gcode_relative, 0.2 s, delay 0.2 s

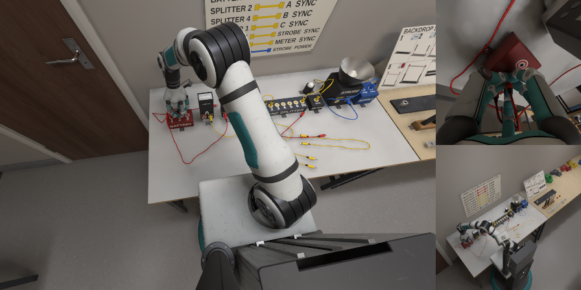R 549 276 826, -28 6 -96, -94 17 29, 7, tips 0 -12 142, 10 -4 142, 8 8 142, -7 9 141, -11 -3 142. Base. Camera 3 177 1539, 44 -7 -90, -17 -99 0

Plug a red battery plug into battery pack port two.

G91 G1 X0.0 Y-0.2 Z-0.9 A0.0 B0.0 C0.0 S16.7
